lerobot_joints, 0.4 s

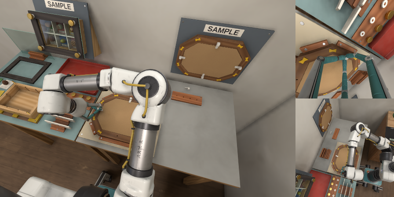R joints 135 3 -98 107 -87 86 -80, 481 115 896, 44 -10 -89, 90 5 44, 4, tips 0 -3 197, 10 5 199, -9 5 199. Torso joints 173. Base. Camera 186 -238 1583, 53 13 -84, 25 -97 1
{"j1.pos": 135.2, "j2.pos": 3.0, "j3.pos": -98.4, "j4.pos": 106.5, "j5.pos": -86.7, "j6.pos": 86.5, "j7.pos": -80.2, "grip.pos": 2, "thumb_x.pos": 0.0, "thumb_y.pos": -3.2, "thumb_z.pos": 197.2, "index_x.pos": 10.1, "index_y.pos": 4.8, "index_z.pos": 198.9, "middle_x.pos": -9.3, "middle_y.pos": 4.9, "middle_z.pos": 199.3, "t1.pos": 173.1, "forward.pos": 0.0, "left.pos": 0.0, "turn_left.pos": 0.0}

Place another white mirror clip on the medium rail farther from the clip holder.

{"j1.pos": 135.2, "j2.pos": 2.8, "j3.pos": -98.5, "j4.pos": 106.6, "j5.pos": -86.7, "j6.pos": 86.4, "j7.pos": -80.0, "grip.pos": 2, "thumb_x.pos": 0.0, "thumb_y.pos": 1.8, "thumb_z.pos": 196.2, "index_x.pos": -11.0, "index_y.pos": -1.4, "index_z.pos": 190.9, "middle_x.pos": 10.7, "middle_y.pos": -1.0, "middle_z.pos": 191.2, "t1.pos": 173.0, "forward.pos": -0.1, "left.pos": -0.2, "turn_left.pos": 0.0}
